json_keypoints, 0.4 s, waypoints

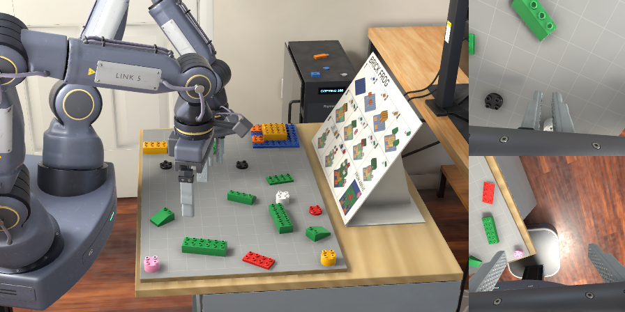R 422 -161 287, 0 0 -100, 0 -100 0, 110. L 359 330 76, 1 0 -100, -83 -55 -1, 13. Base. Camera 689 -1326 1031, -15 86 -49, 99 17 1
{"right": {"points": [421.8, -160.4, 407.5, 421.5, -95.6, 287.4, 421.5, -225.6, 287.6]}, "left": {"points": [358.3, 329.2, 196.0, 345.4, 320.5, 75.8, 372.9, 338.9, 76.1]}, "base": [0.0, 0.0, 0.000]}

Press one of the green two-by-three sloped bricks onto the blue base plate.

{"right": {"points": [421.7, -160.8, 407.4, 421.5, -96.0, 287.3, 421.4, -226.0, 287.5]}, "left": {"points": [296.5, 173.9, 194.1, 285.2, 161.9, 74.1, 307.5, 186.3, 74.2]}, "base": [0.0, -0.1, -0.001]}
